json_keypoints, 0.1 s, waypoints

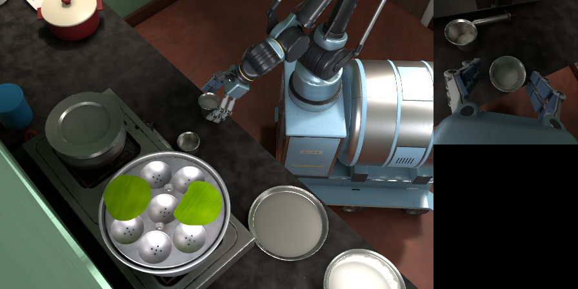R 632 243 55, 62 13 -77, 20 -98 -1, 105. Camera 533 1147 1317, 5 -51 -86, -100 -6 -2
{"arm": {"points": [557.0, 227.3, 147.2, 618.9, 304.6, 55.0, 644.5, 182.3, 54.3]}}

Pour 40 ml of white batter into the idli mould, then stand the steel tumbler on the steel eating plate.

{"arm": {"points": [565.7, 229.3, 135.4, 627.7, 306.7, 43.4, 654.1, 184.6, 43.2]}}
